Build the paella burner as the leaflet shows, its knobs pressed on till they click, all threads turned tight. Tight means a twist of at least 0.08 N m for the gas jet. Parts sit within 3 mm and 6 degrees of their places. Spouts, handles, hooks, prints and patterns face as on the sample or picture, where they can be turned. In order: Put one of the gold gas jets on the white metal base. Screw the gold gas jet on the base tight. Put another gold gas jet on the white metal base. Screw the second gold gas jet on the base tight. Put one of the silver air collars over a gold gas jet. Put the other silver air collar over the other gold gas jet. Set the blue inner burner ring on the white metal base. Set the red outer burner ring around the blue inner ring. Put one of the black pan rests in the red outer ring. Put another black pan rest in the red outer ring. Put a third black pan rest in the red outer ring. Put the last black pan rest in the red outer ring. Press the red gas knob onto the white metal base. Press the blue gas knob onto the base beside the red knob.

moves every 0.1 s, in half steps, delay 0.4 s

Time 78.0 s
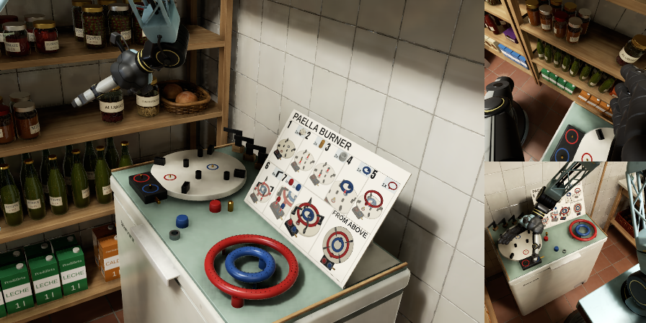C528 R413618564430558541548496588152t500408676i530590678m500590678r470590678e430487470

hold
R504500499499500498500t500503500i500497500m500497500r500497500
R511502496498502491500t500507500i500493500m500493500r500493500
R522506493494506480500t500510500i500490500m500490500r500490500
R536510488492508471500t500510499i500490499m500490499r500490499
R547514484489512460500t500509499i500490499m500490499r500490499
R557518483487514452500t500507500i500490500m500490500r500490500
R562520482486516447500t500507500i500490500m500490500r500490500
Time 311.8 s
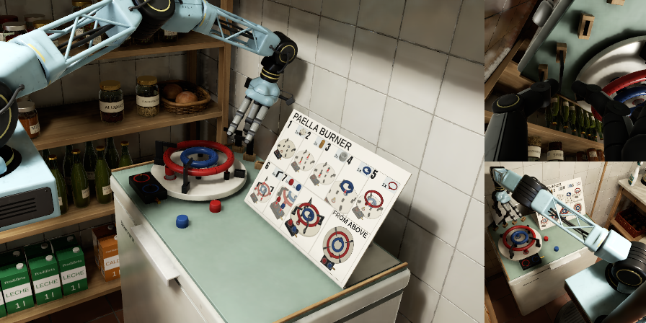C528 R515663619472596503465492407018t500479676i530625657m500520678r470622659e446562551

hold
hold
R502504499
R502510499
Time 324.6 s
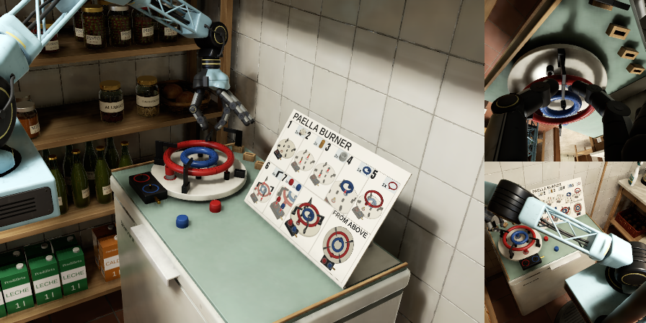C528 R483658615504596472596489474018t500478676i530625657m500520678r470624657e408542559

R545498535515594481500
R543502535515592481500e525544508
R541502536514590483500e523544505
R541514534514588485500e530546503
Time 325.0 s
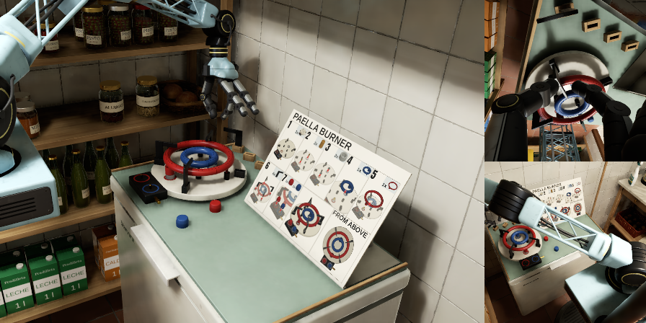C528 R490652621503597477568481429018t500478676i530625657m500520678r470625657e412547560

R540526532513580487500e534548504
R533542524512566491500e528546503
R522546520510550494500e522546503
R514542511507532497500e514536501
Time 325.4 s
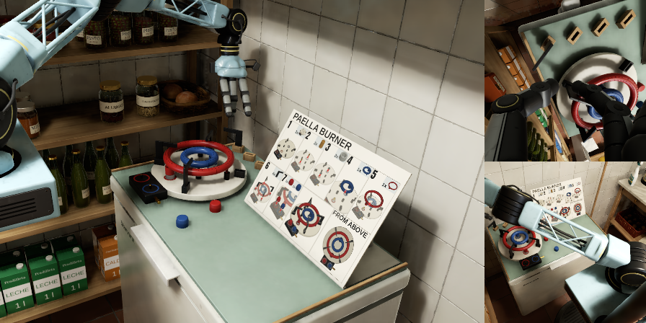C528 R499652629503599484509484402018t500478676i530625657m500520678r470625657e417556562

R507530506504516499500e508522502
R501516502e502504499
Re498500500
hold
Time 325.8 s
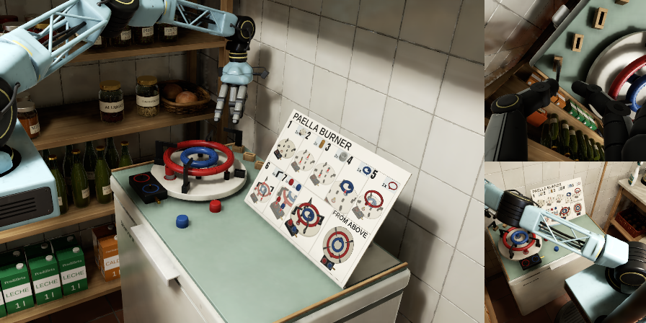C528 R505661634503599489464491407018t500478676i530625657m500520678r470625657e423566562

R500500498
hold
R500502498
R500506500500500498500
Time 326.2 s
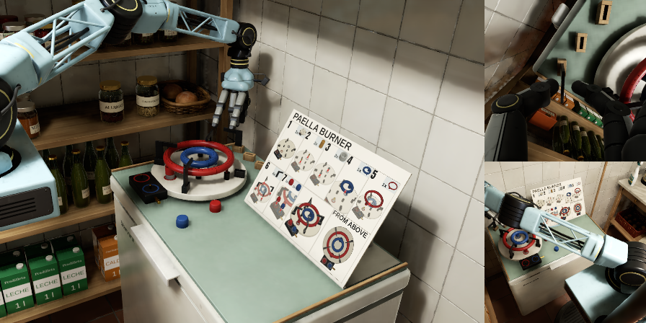C528 R505663634503599490462492408018t500478676i530625657m500520678r470625657e423567562

R500516500
R500528500
R502536499500502500500
R502538500
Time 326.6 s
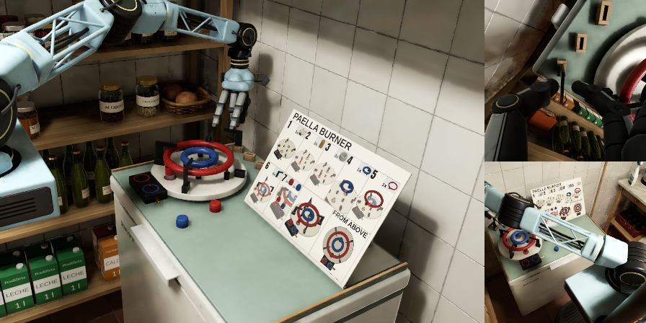C528 R505664634503599490462492408018t500478676i530625657m500520678r470625657e423567562

R500528500
R498518500
R500508498
hold
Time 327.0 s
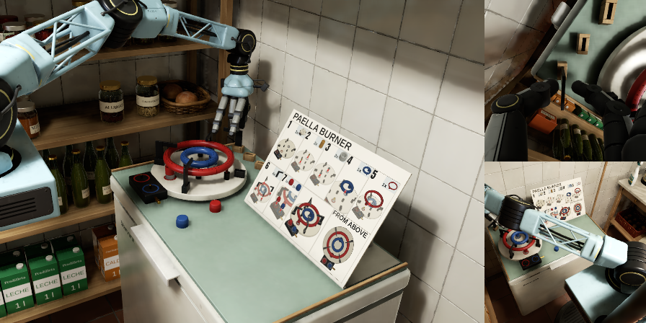C528 R505670634504599490461492408018t500478676i530625657m500520678r470625657e424571563

hold
hold
Rt500503500m500497500
Rt500505500m500495500
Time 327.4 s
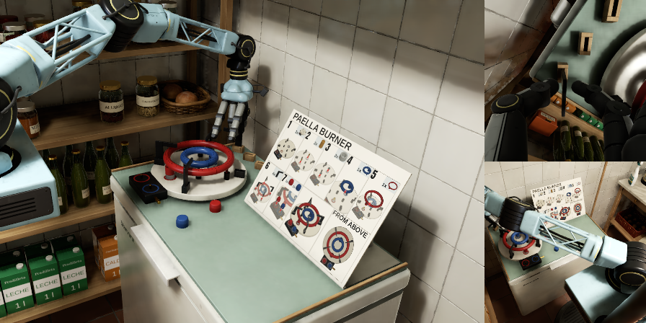C528 R505673634504599490461493408018t500478676i530625657m500520678r470625657e424572563

Rt500505500m500495500
Rt500505500m500495500
Rt500505500m500495500
Rt500505500m500495500
Rt500505500m500495500
Rt500502499m500495498
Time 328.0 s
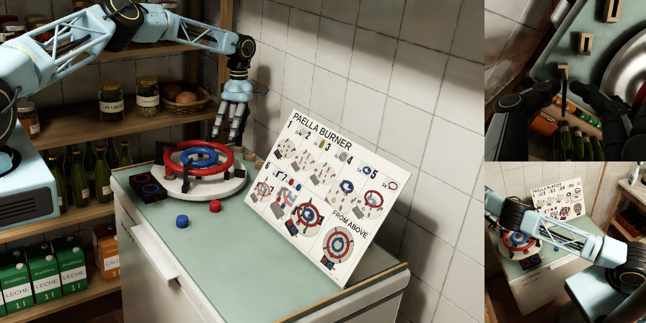C528 R505673634504599490461493408008t500483676i530625657m500515678r470625657e424572563

Rt500506497i500496503m500489495r500496503
Rt500510495i500493506m500483492r500493506
Rt500511495i500493506m500483492r500493506
Rt500512495i500492506m500482492r500492506
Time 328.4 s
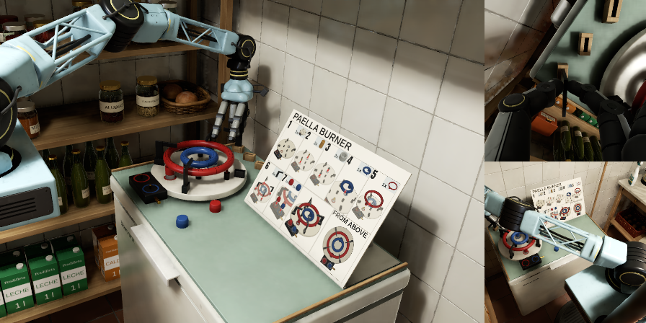C528 R505673634504599490461493408002t500486676i530625657m500512679r470625657e424572563

Ri500492506r500492506
Ri500492506r500492506
Ri500492505r500492505
Ri500492505r500492505
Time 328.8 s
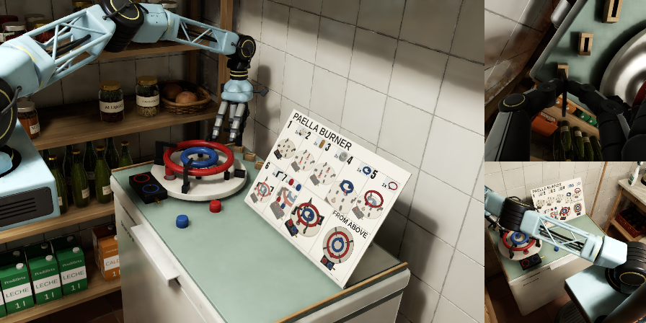C528 R505673634504599490461493408001t500487676i530618663m500511678r470618663e424572563

R500494498i500493504r500493504
R500488498i500493504r500493504
R500476500
R500464500i500496502r500495502
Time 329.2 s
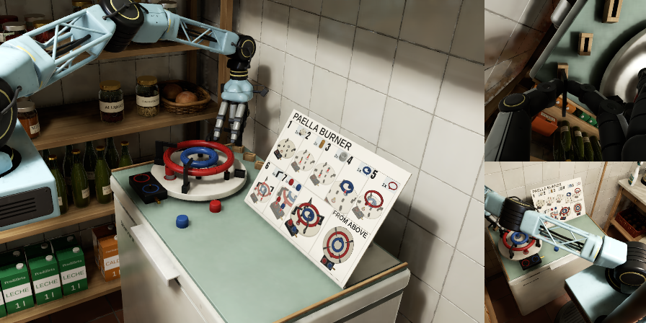C528 R505673634504599490461493408000t500487676i530607670m500511678r470608670e424572563

R500448500
R498434500i500498501r500497501
R499426496i500498501r500497501
R500424490
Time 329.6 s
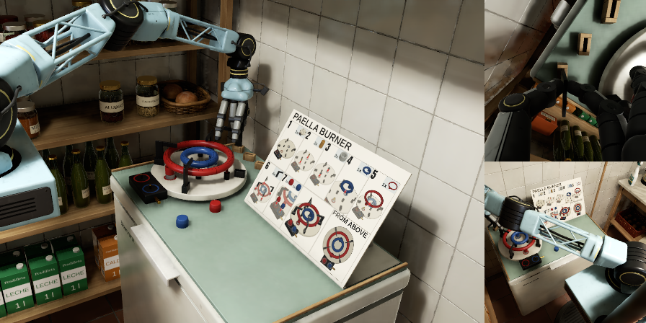C528 R505670634504599490461493408000t500487676i530600674m500511678r470600674e423569562

R501430469498498500500
R500442449498494500500
R500462422500492502500e454430493
R504482402500492502500e455432490
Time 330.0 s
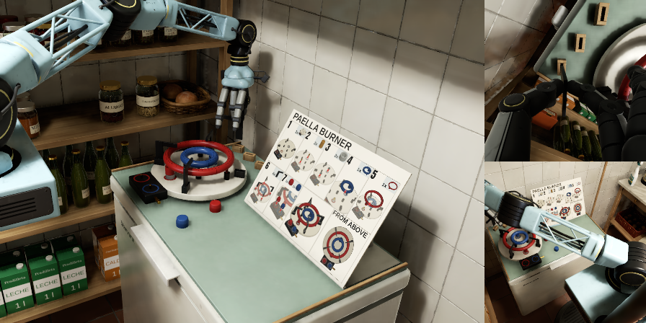C528 R505656633504599491461493408000t500487676i530598675m500511678r470595676e422561561

R505494390498490500500
R504498388498490500500
R502498387498490500500
R504500386498490501500
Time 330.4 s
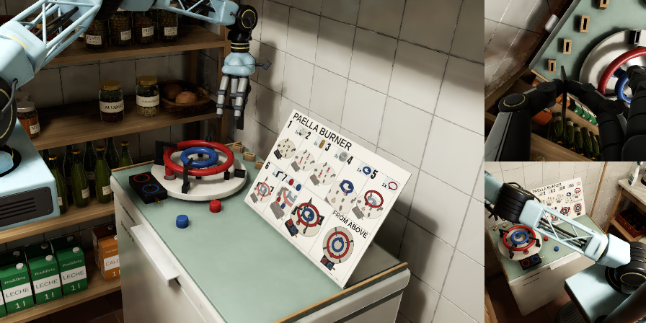C528 R506647620504600491466493406000t500487676i530597676m500511678r470595676e414547560

R505506392498490501500
R502512402498492500500
R502526422498494500500e496482491
R500538447498494500500
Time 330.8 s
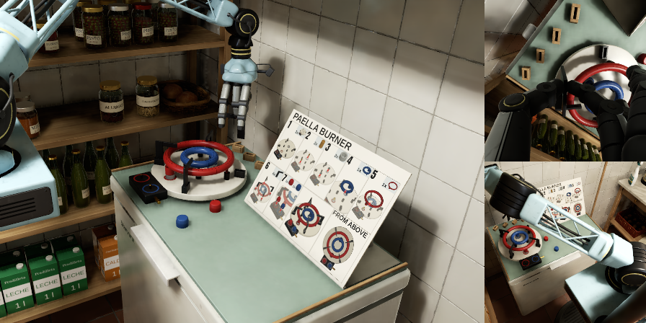C528 R506647600505600491472493404000t500487676i530597676m500511678r470595676e408533555

R502542472
R501534488
R499520496
hold
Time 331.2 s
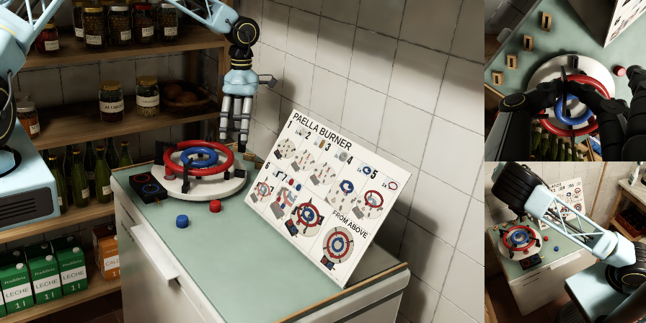C528 R507652581505599491478493403000t500487676i530597676m500511678r470595676e408528553

hold
hold
R501500496
R500500490500500502500
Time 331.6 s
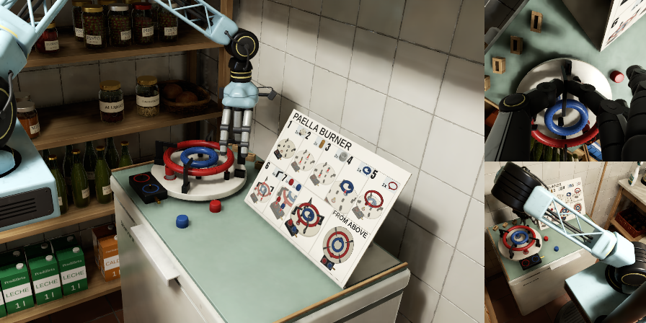C528 R507657580505599491478492403000t500487676i530597676m500511678r470595676e409530553

R500502484
R498504481498502501500
R497506485
R497508493
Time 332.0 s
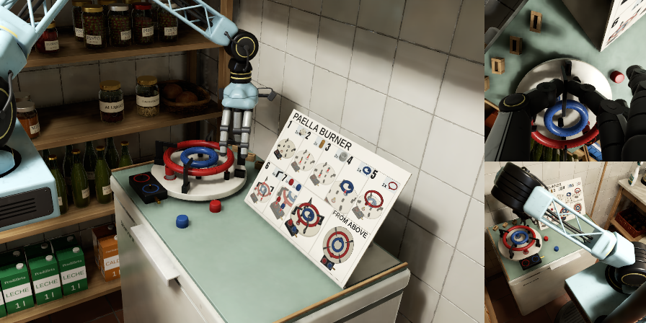C528 R507657579505599491478492403000t500487676i530597676m500511678r470595676e410530553

R500510498
R500512498
R500512498
R500508500
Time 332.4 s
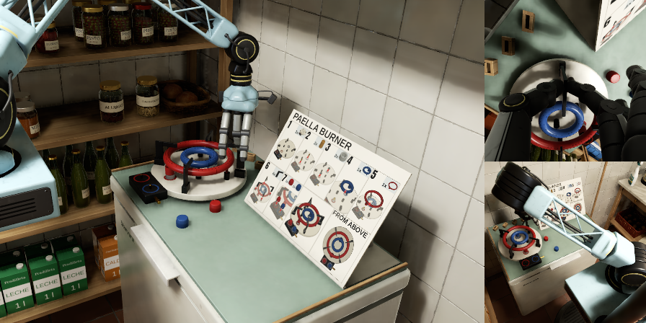C528 R506659576504599490477491403000t500487676i530597676m500511678r470595676e410530553

R500504500
hold
hold
hold
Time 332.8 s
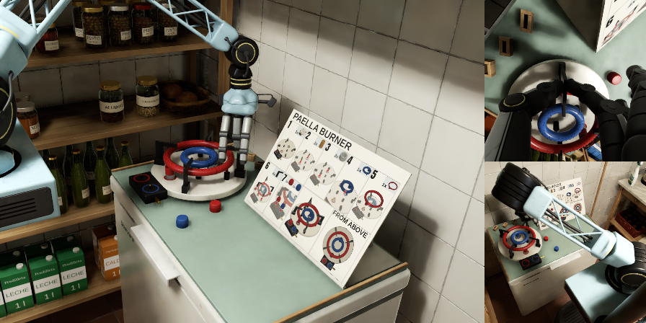C528 R507661576504599489477491403000t500487676i530597676m500511678r470595676e410531554

R500504498
R500510500
R500516500
R500518500
R500514498
R500508500
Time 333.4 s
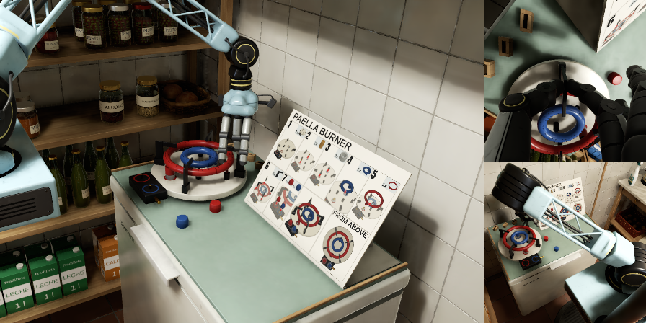C528 R507662576504599489477491403000t500487676i530597676m500511678r470595676e411531554

R500502500
hold
hold
Rt500506498m500491496
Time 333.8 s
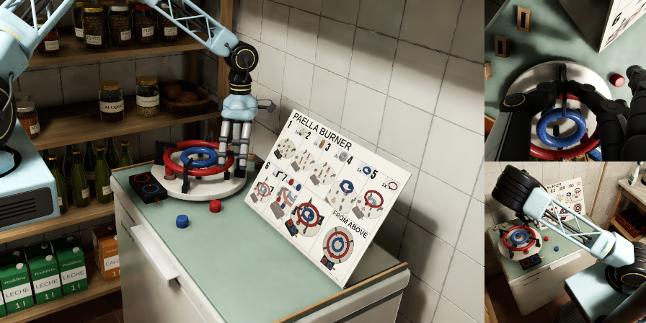C528 R507665576504599489477491403000t500487676i530597676m500511678r470595676e412533555

Rt500501500m500499500
Rt500499500m500501500
hold
Rt500499499m500500499
Rt500499499m500501499
Rt500495500i500502499m500505500r500502499
Rt500492500i500514492m500508500r500514492
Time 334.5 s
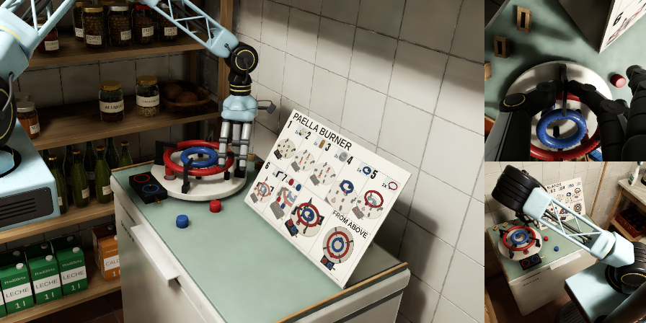C528 R507665576504599489477491403003t500486676i530597676m500513679r470595676e411533555

Rt500494500i500517490m500506500r500520489
Rt500497500i500516490m500503500r500518489
Ri500512491r500513491
Ri500509493r500510492
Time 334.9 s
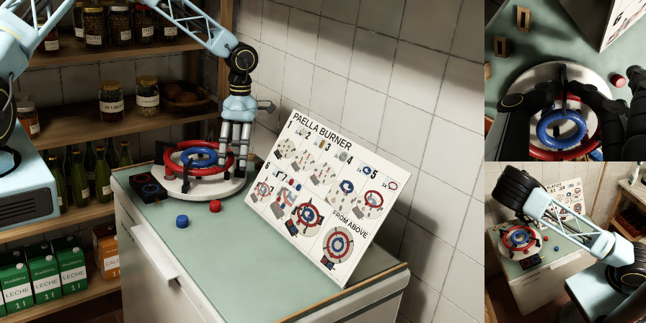C528 R507665576504599489477491403009t500483676i530599675m500516678r470596675e411533555

Rr500508494
Ri500505496r500505496
Ri500505496
hold
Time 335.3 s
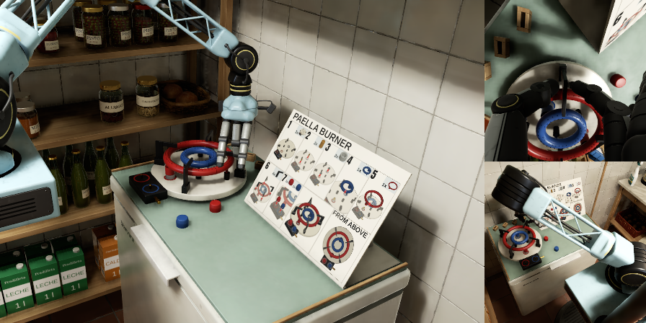C528 R507665576504599489477491403018t500479676i530618663m500520678r470618662e411533555

Rr500502498
Ri500502498
hold
hold
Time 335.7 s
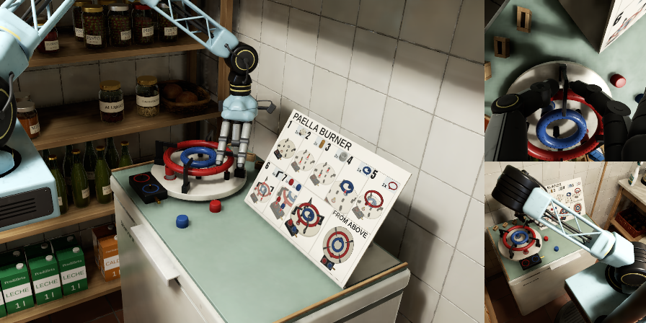C528 R507665576504599489477491403018t500478676i530623658m500520678r470622659e411533555

hold
hold
hold
hold
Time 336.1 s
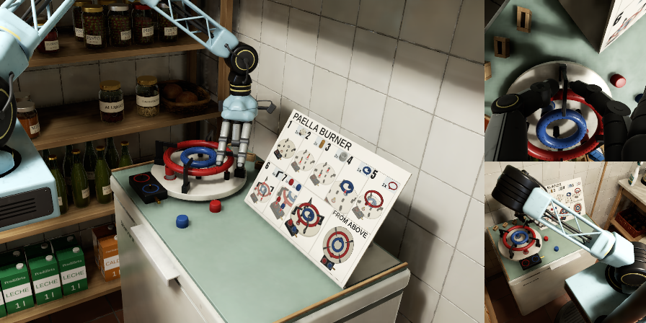C528 R507665576504599489477491403018t500478676i530623659m500520678r470622659e411533555

hold
R500494500t500497500m500502500
R500484500t500494500m500506500
R500468498500496502500t500491500m500509500
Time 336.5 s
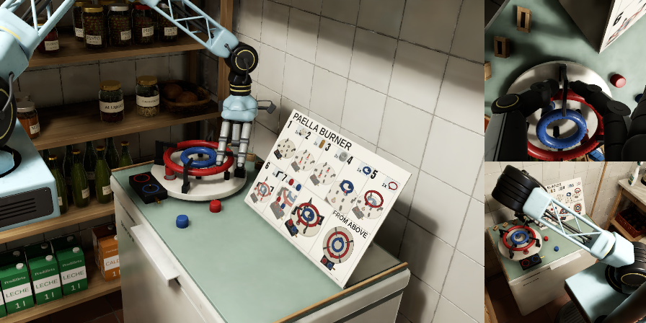C528 R507665576504599489477491403018t500478676i530623659m500520678r470622659e411533555

R499452496500490502500t500489500m500511500
R497430493500478502500t500490500m500510500e489454479
R494414490499462504500t500493500e487438468
R493410486498442508500m500503500e494428457
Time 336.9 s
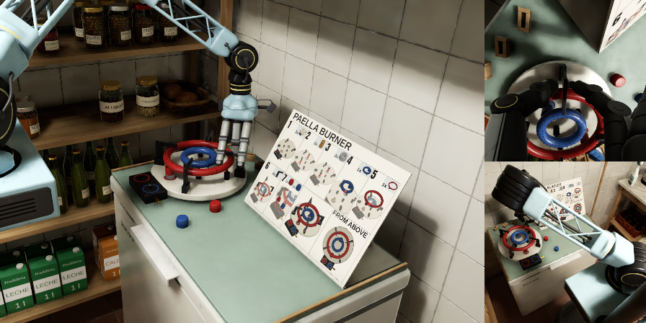C528 R506662576504599489478491403028t500474676i530623659m500525678r470622659e411531554

R492418480498426510500e504424449
R493440478498414510500e512430447
R489462475498408510500e519438447
R489484475498402510500e524450450
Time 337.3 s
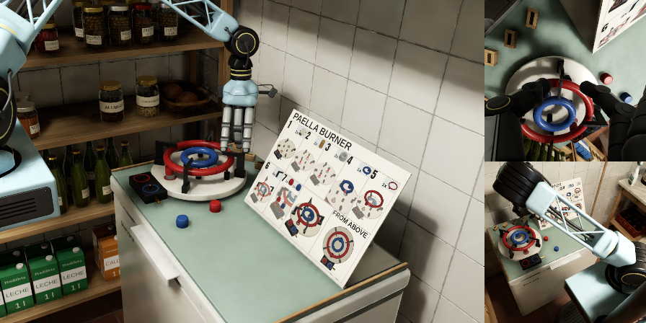C528 R506649575504599490497490401046t500465676i530623659m500534678r470622659e409520548

R491494477498402510500
R489500477498402510500
R489500475498402510500
R489500475498400510500
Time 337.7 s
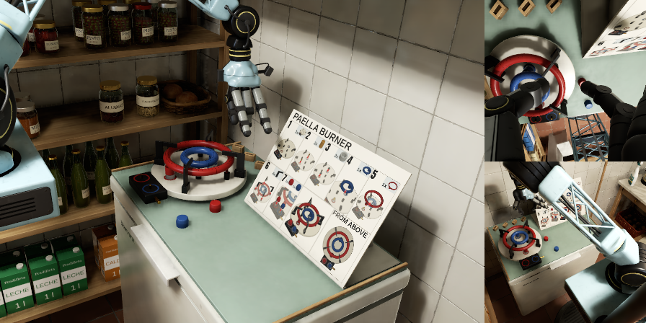C528 R504638570504600491562491422047t500464676i530623659m500534678r470622659e412507537

R489500475500400508500
R487500474500400508500
R489498475500398508500
R489498475498398508500e527474455
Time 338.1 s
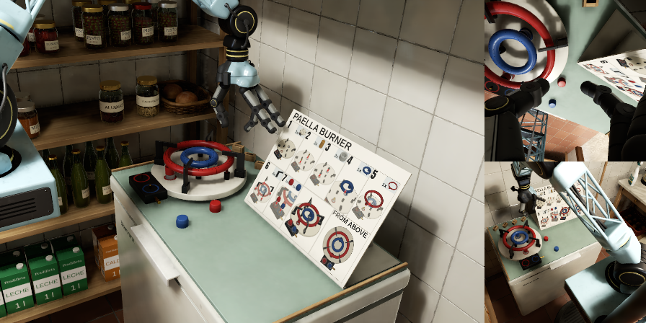C528 R502638566503600492596495471047t500464676i530623659m500534678r470622659e418499527

R489500475498396508500e527476455
R488502473499396506500e527478453
R490500473501396506500e531478448
R488500473501398506500
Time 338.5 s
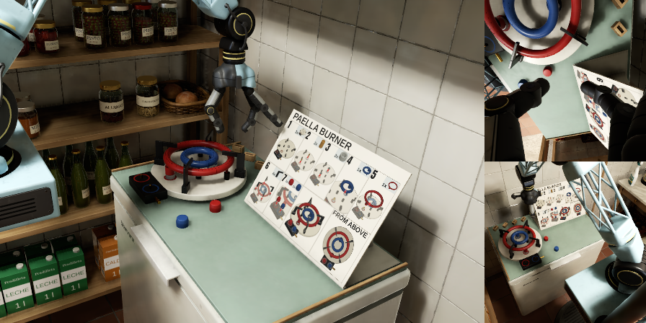C528 R500638560502600494588501548047t500464676i530623659m500534678r470622659e425493517

R489498475501396506500
R487500474499398506500
R489500475499400504500
R489500475501400504500
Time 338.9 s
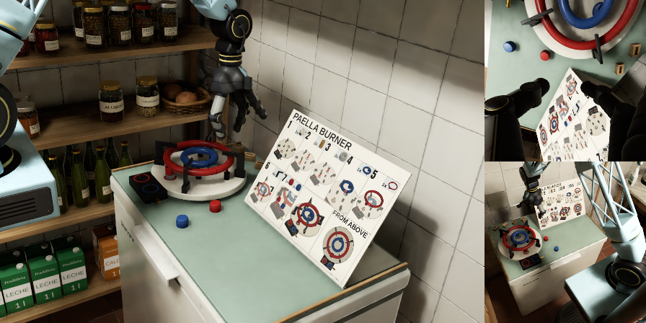C528 R497638555502600496533503594047t500464676i530623659m500534678r470622659e430488507

R489500475501400504500
R491500475501400504500
R489500475499400504500e522492458
R489510477500402502500e523496464
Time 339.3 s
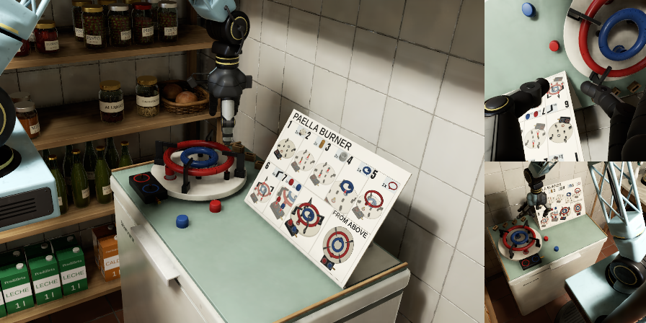C528 R495638551502600497472504596047t500464676i530623659m500534678r470622659e436485497

R489526477501410502500e531504472
R492552480501424502500e542518485
R495576485501438502500
R494598490500450502500
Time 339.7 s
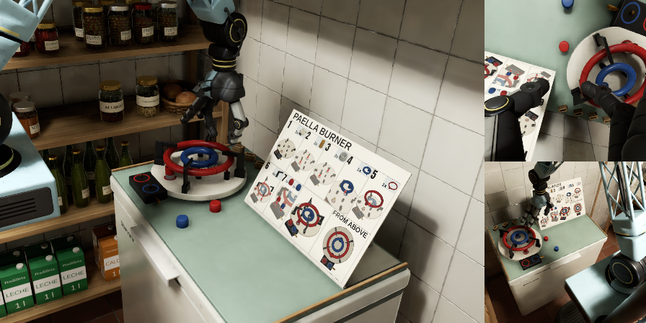C528 R493638546501600498417502555047t500464676i530623659m500534678r470622659e441483488

R494612490500458500500
R496612491502464500500
R496602491502470500500
R497580493502476500500
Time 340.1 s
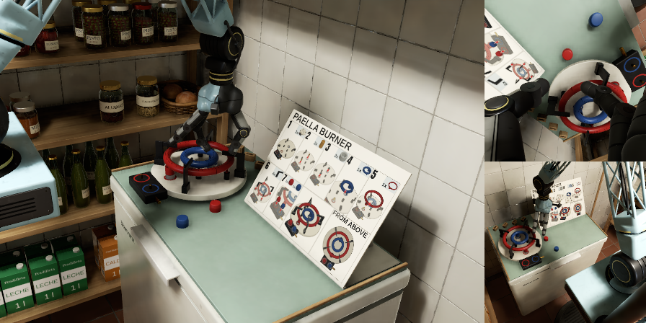C528 R492650542500600500400500507047t500464676i530623659m500534678r470622659e451489488

R497554495500484498500
R499530498500490498500
hold
hold
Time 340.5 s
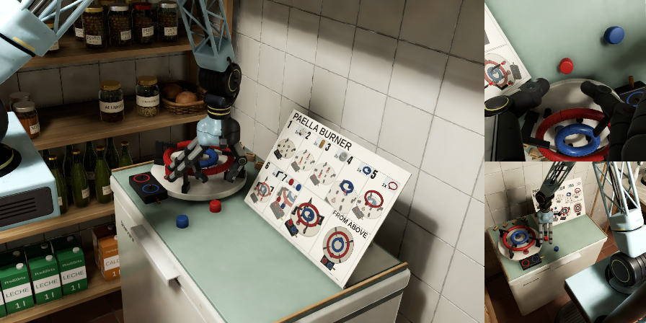C528 R491673540499600500402499481047t500464676i530623659m500534678r470622659e462501494

hold
hold
R500504500
R500510500
